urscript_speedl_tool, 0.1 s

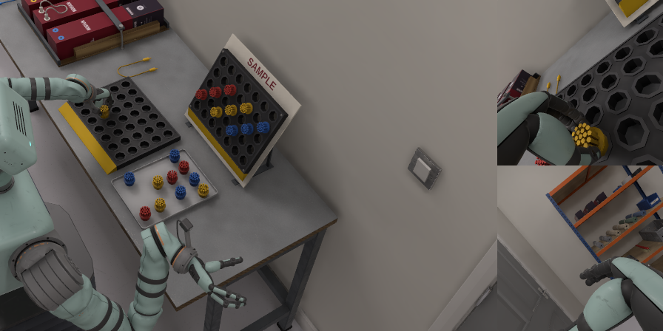R 116 1257 691, 99 8 7, 7 0 -100, 81, tips 13 -10 103, 18 89 104, 3 90 105. L -316 1641 1523, 2 100 3, -53 3 -84, 22, tips 13 -21 104, 19 -56 105, 5 -56 105. Base. Camera 2491, 8 78 63, 99 -11 0

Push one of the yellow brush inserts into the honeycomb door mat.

speedl(in_tool([-0.001, 0.008, -0.001, 0.00, 0.00, 0.00]), a=5) # right
rq_move(0) # right
set_thumb([0.000, 0.000, 0.000]) # right
set_index([0.000, 0.000, 0.000]) # right
set_middle([0.000, 0.000, 0.000]) # right
speedl(in_tool([0.007, 0.002, 0.002, 0.00, 0.00, 0.00]), a=5) # left
rq_move(233) # left
set_thumb([0.000, 0.000, 0.000]) # left
set_index([0.000, 0.000, 0.000]) # left
set_middle([0.000, 0.000, 0.000]) # left
set_base([0.000, 0.000, 0.00])
